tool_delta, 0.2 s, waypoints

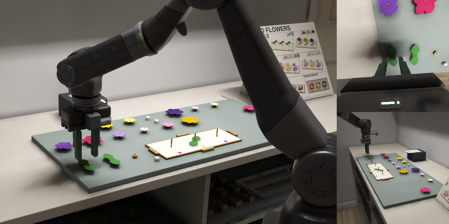R -174 536 1166, 0 100 0, 82 0 57, 33. Base. Camera 597, 2 34 94, 100 -5 0

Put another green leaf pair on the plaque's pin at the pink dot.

R500500507 B500500500
